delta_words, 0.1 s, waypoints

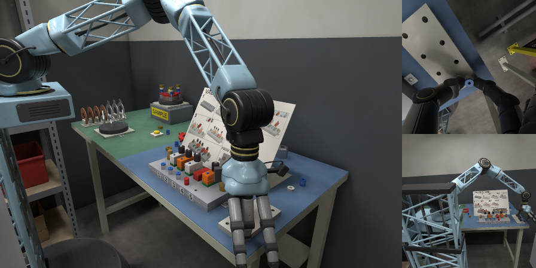R 94 404 472, 1 100 -5, 9 -5 -99, 13, tips 0 -19 176, 30 125 157, 0 18 178, -30 125 157. Base. Camera 443, 0 35 94, 100 0 0

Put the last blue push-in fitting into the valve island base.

R down 1 tipaway 0 close 13t500504499i500496503m500493497r500498502 B499500500
